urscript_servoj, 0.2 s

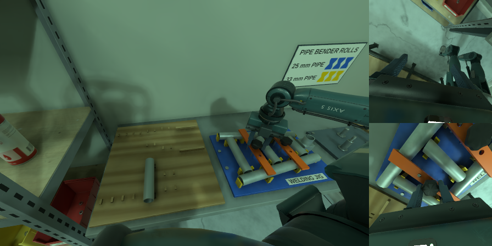R joints 92 94 -99 120 -94 84 79, 327 -427 84, 0 -1 -100, -79 -61 0, 39. L joints 107 117 -88 139 -82 108 -152, 201 421 175, 0 0 -100, 8 -100 0, 110. Torso joints 370. Base. Head -24 40. Camera 107 -34 488, 70 -31 -64, -41 -91 0
servoj([1.6129, 1.6361, -1.7265, 2.0904, -1.6354, 1.4742, 1.3716]) # right
rq_move(165) # right
servoj([1.8756, 2.0476, -1.5277, 2.4299, -1.4244, 1.8826, -2.6579]) # left
rq_move(0) # left
set_torso([0.370])
set_base([0.000, 0.000, 0.0000])
set_head([-0.4171, 0.6984])

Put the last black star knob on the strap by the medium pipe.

servoj([1.5831, 1.6415, -1.7011, 2.0922, -1.6308, 1.4645, 1.8734]) # right
rq_move(179) # right
servoj([1.8759, 2.0478, -1.5267, 2.4305, -1.4238, 1.8833, -2.6577]) # left
set_base([0.000, 0.000, -0.0001])
